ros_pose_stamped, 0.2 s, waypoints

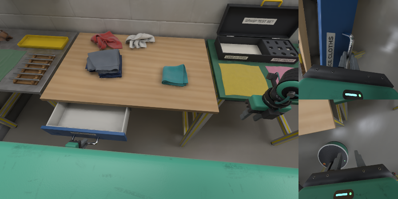R 400 -370 931, 1 0 -100, 0 -100 0, 40. L 300 354 708, 71 -1 -70, -70 0 -71, 12. Base. Head 5 57. Camera 123 5 1439, 54 5 -84, 9 -100 0
right_pose: {position: {x: 0.4001, y: -0.3701, z: 0.9314}, orientation: {x: -1.000, y: 0.001, z: -0.004, w: 0.002}}
right_gripper: {position: 0.0403}
left_pose: {position: {x: 0.3002, y: 0.3539, z: 0.7082}, orientation: {x: -0.652, y: 0.653, z: -0.277, w: 0.270}}
left_gripper: {position: 0.0118}
base: {forward: 0.0000, left: 0.0000, turn_left: 0.000}
head: {pan: 0.086, tilt: 0.996}

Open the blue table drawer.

right_pose: {position: {x: 0.3999, y: -0.3699, z: 0.9316}, orientation: {x: -1.000, y: 0.001, z: -0.004, w: 0.003}}
left_pose: {position: {x: 0.2788, y: 0.3548, z: 0.7067}, orientation: {x: -0.651, y: 0.655, z: -0.272, w: 0.269}}
left_gripper: {position: 0.0005}
base: {forward: 0.0001, left: 0.0000, turn_left: 0.000}
